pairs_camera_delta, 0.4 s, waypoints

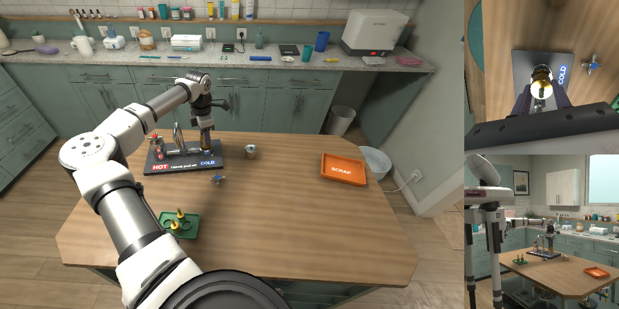R -102 -62 774, 0 69 72, 40 66 -64, 39. Base. Head -4 46. Camera 1460, 0 -70 -72

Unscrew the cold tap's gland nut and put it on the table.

position x=+1 y=+0 z=+0 rotation rx=+0.0 ry=-15.5 rz=-16.1 grip=+15
